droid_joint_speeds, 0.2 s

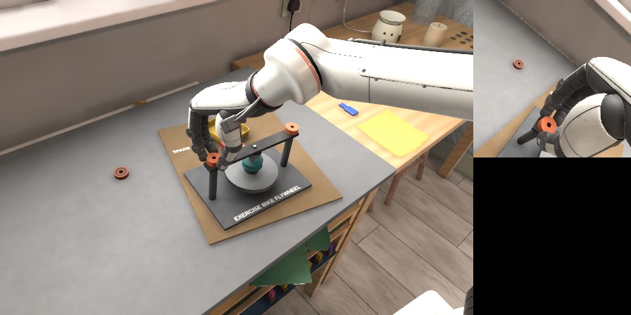R joints -28 -5 108 -25 48 8, 562 242 144, 0 1 -100, 97 24 0, 19, tips 21 46 176, 34 87 178, 8 86 177, -14 61 79, -31 59 72. Torso joints 291. Base. Camera 125 488 641, 59 -40 -70, -50 -86 7

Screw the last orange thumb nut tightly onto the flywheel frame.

[-0.06, 0.00, 0.00, -0.25, 0.08, 0.39, 0.97, 0.000, 0.000, 0.000, 0.000, 0.000, 0.000, 0.000, 0.000, 0.000, 0.000, 0.000, 0.000, 0.000, 0.000, 0.000, 0.000, 0.000, 0.000, 0.00]
